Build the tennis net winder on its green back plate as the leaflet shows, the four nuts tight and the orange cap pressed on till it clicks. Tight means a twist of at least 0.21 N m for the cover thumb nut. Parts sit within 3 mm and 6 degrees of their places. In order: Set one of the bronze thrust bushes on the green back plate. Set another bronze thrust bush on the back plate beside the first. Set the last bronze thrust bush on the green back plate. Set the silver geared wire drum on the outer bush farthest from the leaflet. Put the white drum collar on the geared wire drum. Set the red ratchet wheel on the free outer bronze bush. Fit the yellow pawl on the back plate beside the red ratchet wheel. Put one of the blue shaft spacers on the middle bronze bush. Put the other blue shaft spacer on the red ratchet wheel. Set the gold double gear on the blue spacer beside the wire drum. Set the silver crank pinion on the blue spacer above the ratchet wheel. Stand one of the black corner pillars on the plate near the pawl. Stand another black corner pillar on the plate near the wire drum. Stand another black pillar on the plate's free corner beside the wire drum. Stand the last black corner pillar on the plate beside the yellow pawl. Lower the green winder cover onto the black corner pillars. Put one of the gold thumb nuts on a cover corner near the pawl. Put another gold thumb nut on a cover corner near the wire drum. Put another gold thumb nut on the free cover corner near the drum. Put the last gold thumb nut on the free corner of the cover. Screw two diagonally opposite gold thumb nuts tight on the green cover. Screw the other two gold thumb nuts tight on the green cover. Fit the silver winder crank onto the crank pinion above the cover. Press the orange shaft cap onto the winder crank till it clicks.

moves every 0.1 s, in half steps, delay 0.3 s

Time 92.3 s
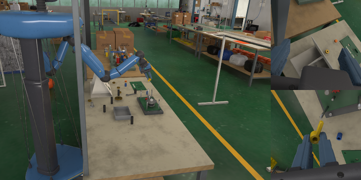C521 R541654703538591517407537506016e450640674 L387616798555554563583475450094e323648724

R499528487496524528500
R494520478494526525500
R489512474491526524500
R487502471489528521500
R486500469489528516500
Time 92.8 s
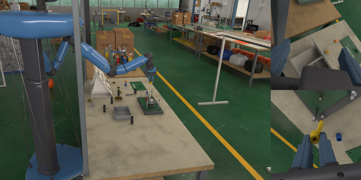C521 R544663705515598511405511528016e461630678 L387616798555554563583475450094e323648724

R487522475493522511500
R490546483494516506500
R494550490
R498538497498502501500
R500520500
